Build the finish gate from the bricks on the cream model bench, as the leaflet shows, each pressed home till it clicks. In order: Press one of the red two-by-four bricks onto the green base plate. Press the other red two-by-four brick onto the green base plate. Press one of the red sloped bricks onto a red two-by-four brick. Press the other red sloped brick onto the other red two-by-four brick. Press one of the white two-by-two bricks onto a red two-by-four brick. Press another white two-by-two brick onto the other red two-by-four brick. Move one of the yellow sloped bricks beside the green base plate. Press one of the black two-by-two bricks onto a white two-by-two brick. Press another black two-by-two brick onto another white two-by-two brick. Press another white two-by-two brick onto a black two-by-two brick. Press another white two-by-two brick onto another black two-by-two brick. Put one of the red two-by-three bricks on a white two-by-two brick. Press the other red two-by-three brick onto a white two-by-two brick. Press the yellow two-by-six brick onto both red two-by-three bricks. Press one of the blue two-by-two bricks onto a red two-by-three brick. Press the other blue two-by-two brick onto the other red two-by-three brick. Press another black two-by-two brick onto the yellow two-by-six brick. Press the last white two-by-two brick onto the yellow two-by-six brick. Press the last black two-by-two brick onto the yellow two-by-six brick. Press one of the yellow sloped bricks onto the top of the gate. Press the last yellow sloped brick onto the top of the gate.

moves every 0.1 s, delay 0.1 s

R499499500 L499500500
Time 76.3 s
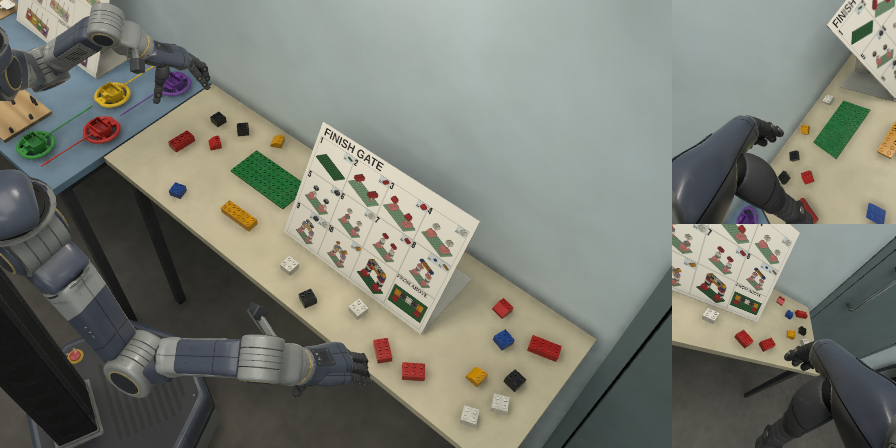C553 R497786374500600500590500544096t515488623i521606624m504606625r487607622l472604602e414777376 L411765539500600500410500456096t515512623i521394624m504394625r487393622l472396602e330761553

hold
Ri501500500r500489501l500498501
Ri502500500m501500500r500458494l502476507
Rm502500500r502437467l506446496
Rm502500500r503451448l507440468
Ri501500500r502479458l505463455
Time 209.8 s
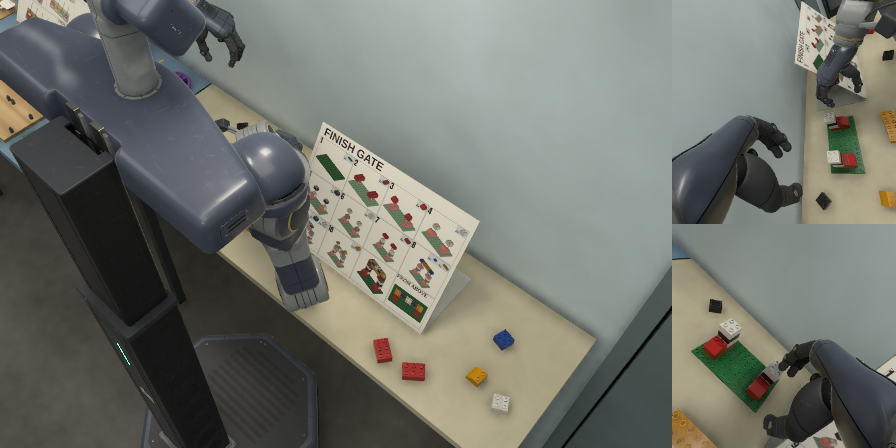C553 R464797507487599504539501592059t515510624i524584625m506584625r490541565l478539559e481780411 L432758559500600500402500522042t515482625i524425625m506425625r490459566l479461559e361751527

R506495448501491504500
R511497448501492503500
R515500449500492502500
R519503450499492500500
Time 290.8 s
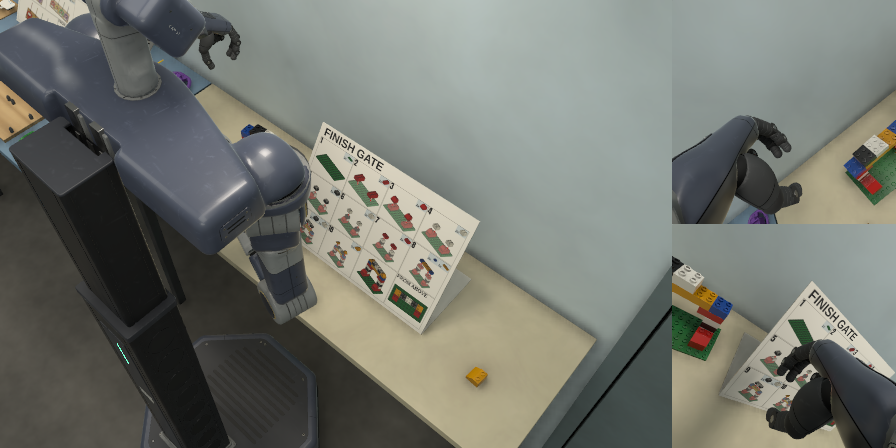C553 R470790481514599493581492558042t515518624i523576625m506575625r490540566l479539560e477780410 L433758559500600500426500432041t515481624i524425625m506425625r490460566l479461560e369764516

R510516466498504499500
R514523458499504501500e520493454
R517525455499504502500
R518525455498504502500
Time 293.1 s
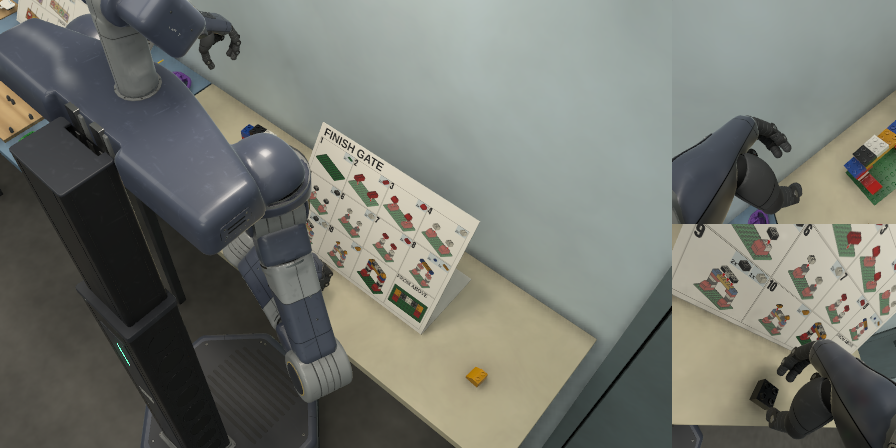C553 R484825443508599485588500547042t515518624i523576625m506575625r490540566l479539560e494765369 L433758559500600500426500432041t515481624i524425625m506425625r490460566l479461560e369764516

R499516499i500495500
R500510499t500504500m500496500
R500505499t500504500i500495500m500496500
R500502499i500495500
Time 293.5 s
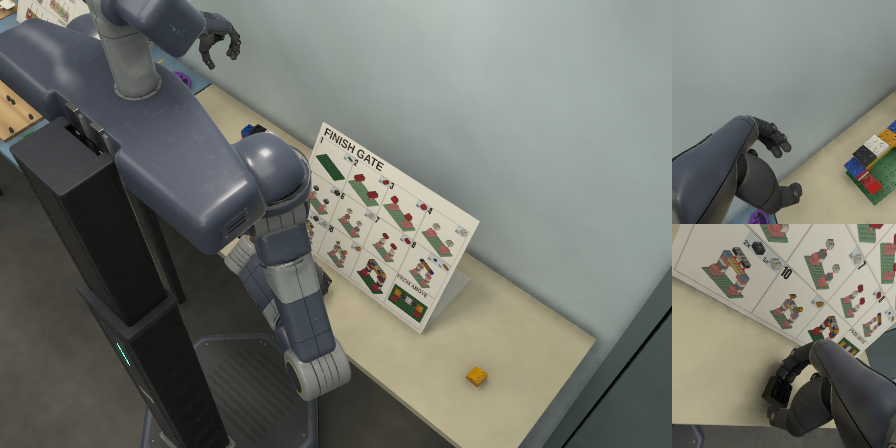C553 R484831443508599485588500547034t515522624i523571625m506571625r490540566l479539560e493766370 L433758559500600500426500432041t515481624i524425625m506425625r490460566l479461560e369764516

Rt500503500i500495500m500496500
Rt500499500i501500500m500496501
R499497499i500501500
R499493499t501506499i500496499m500499499
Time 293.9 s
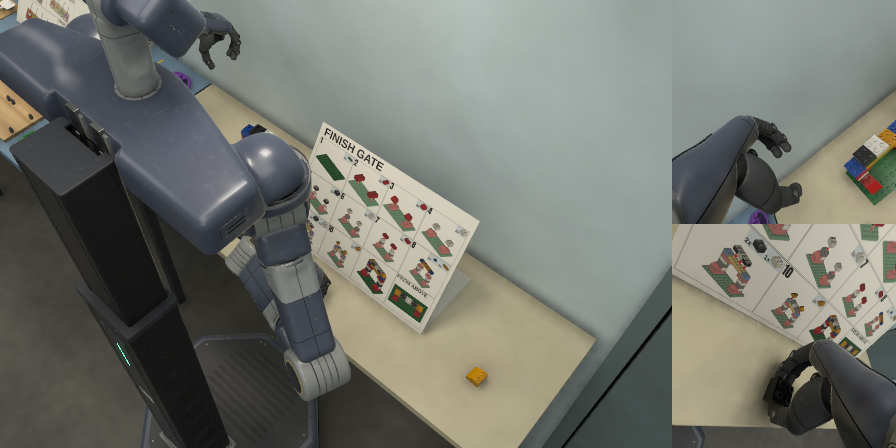C553 R484831443508599485588500547030t515522624i524568625m506567626r490540566l479539560e493766370 L433758559500600500426500432041t515481624i524425625m506425625r490460566l479461560e369764516

R500487499t502520496i499490498m500494497r500500497l500501498
R500482501t503531490i498485495m499489494l501500497
R497482508500498500500t503531489i498484495m499486494r500500497l501500497
R493483517500495500500t503531488i497482494m499485494r500500497l501500498
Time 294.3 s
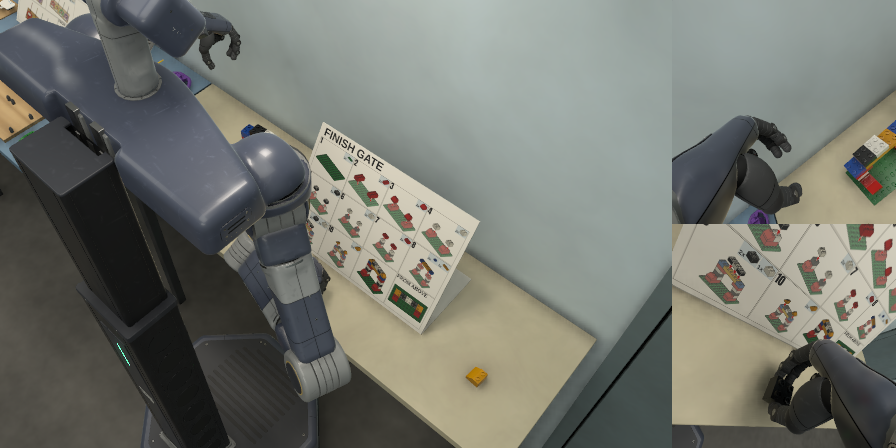C553 R484826444508599485588500547026t515526624i524567625m506567625r490540564l479539558e493765369 L433758559500600500426500432041t515481624i524425625m506425625r490460566l479461560e369764516

R490480528500494500500r500500497l500500498
R489476536500494500500r500500497l500500498
R488474540500493501500r500500497l500500498
R487473541499493501500
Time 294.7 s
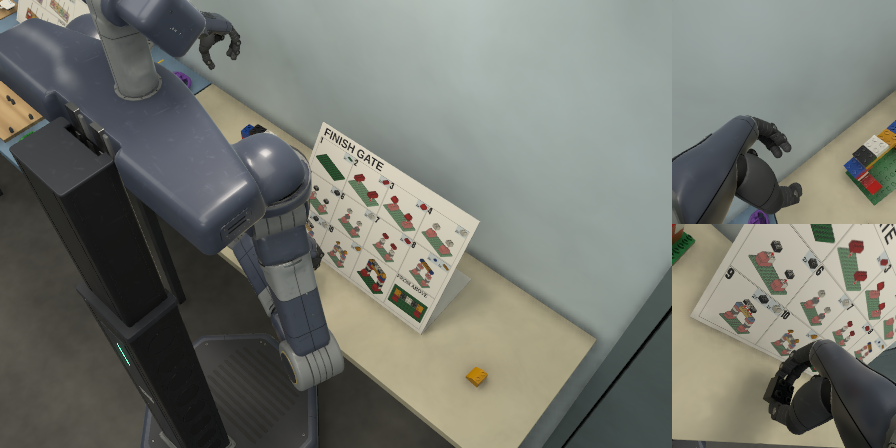C553 R480817455509599486584500554025t515526624i523566625m506567624r490540560l479539555e489771378 L433758559500600500426500432041t515481624i524425625m506425625r490460566l479461560e369764516

R488472541500493500500r500501497l500501498
R488473542500492500500
R489474542500492500500
R489474542500492500500r499501499l500501499
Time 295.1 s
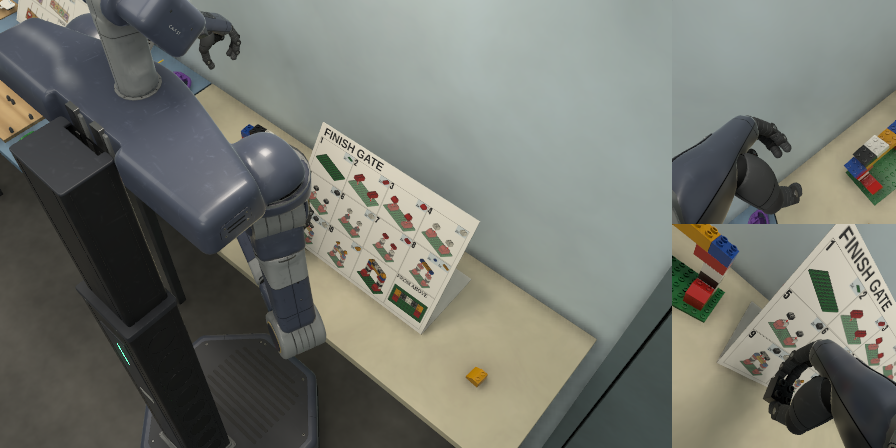C553 R474804477510598486576502565025t515526624i523566625m506567624r491541557l479540552e479779402 L433758559500600500426500432041t515481624i524425625m506425625r490460566l479461560e369764516

R490476544501493500500
R491480546501495500500
R492486547501496500500t503531489r500502499l500501499
R493492548501496500500e484492540
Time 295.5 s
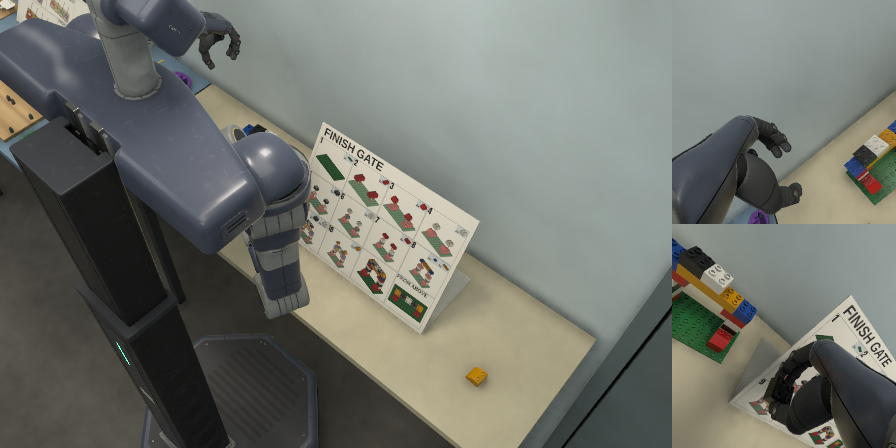C553 R469794497511598487570502572025t515526624i523566625m506567624r490542556l478541551e472779423 L433758559500600500426500432041t515481624i524425625m506425625r490460566l479461560e369764516

R494498549501496500500
R493503549501497500500
R495507545502497500500
R496508539502496500500
